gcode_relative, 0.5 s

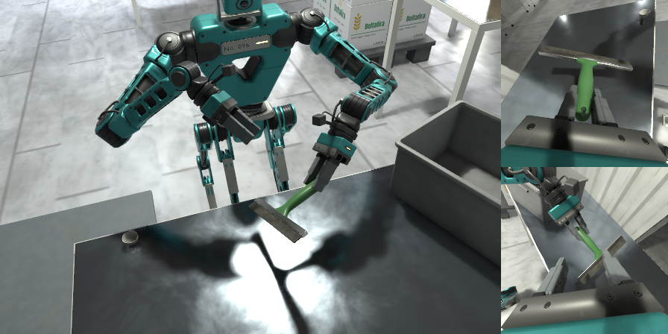R 488 -99 1063, 60 58 -55, 80 -43 42, 65. L 600 23 960, 42 -66 -62, -89 -17 -42, 28. Camera 1256 -281 1671, -72 17 -67, 27 96 -6

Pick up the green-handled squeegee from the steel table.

T1 G91 G1 X27.7 Y25.9 Z-33.0 A-9.3 B-4.6 C7.5 S65.0
T2 G91 G1 X-37.5 Y4.5 Z46.1 A12.6 B-7.6 C-12.9 S18.2
